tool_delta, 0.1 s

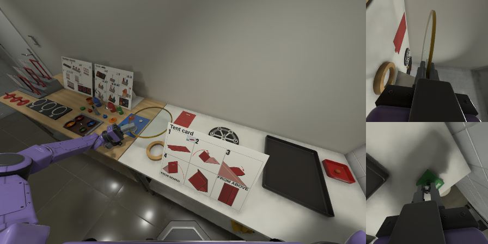R 654 612 -33, 4 99 -9, 55 -10 -83, 20. L -287 523 471, 89 -9 44, -8 -100 -3, 11. Base. Head 0 46. Camera 671, 0 72 70, 100 0 0

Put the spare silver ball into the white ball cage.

R502458473501501486480 L499503500497500500489 B500500500 E499499
